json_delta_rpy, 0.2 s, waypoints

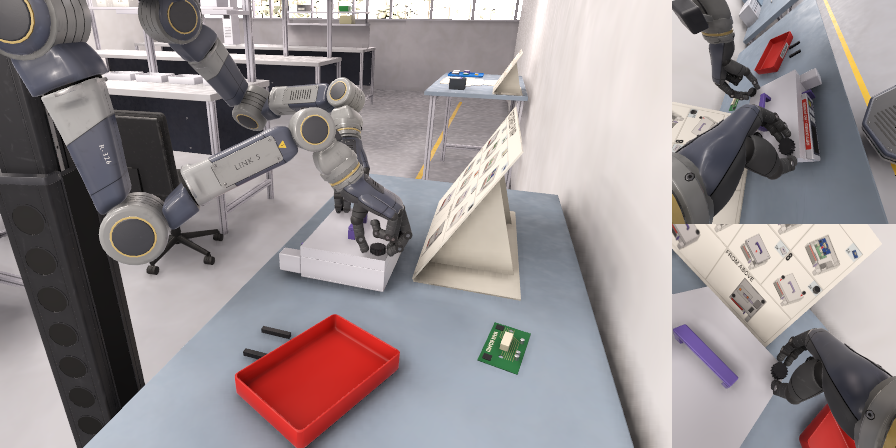R 529 -90 85, 0 1 -100, 100 1 0, 30, tips 15 24 124, 24 69 125, 6 69 125, -10 40 64, -21 38 58. L 453 111 84, 0 1 -100, -12 99 1, 30, tips 15 -24 125, 23 -69 125, 6 -69 125, -10 -40 65, -22 -40 57. Base. Camera 501 -794 447, -6 91 -42, 100 7 1

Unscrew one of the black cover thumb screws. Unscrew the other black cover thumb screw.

{"right": {"position": {"x": 1.2, "y": 0.9, "z": -1.1}, "rotation": {"roll": -0.6, "pitch": 0.1, "yaw": -26.8}, "thumb": {"thumb_x": -0.2, "thumb_y": 0.1, "thumb_z": 0.0}, "index": {"index_x": 0.3, "index_y": 0.3, "index_z": 0.0}, "middle": {"middle_x": -0.1, "middle_y": -0.3, "middle_z": -0.1}, "ring": {"ring_x": 0.0, "ring_y": 0.0, "ring_z": 2.0}, "little": {"little_x": 0.0, "little_y": 1.0, "little_z": 0.7}}, "left": {"position": {"x": 0.7, "y": -1.1, "z": 0.6}, "rotation": {"roll": -0.3, "pitch": 0.0, "yaw": -27.2}, "grip": 0.31, "thumb": {"thumb_x": 0.1, "thumb_y": 0.2, "thumb_z": 0.0}, "index": {"index_x": 0.0, "index_y": 0.7, "index_z": 0.0}, "middle": {"middle_x": 0.0, "middle_y": -0.4, "middle_z": 0.5}, "ring": {"ring_x": 0.0, "ring_y": -0.1, "ring_z": 0.3}, "little": {"little_x": 0.8, "little_y": 0.1, "little_z": 1.1}}, "base": {"forward": 0.0, "left": 0.1, "turn_left": 0.0}}
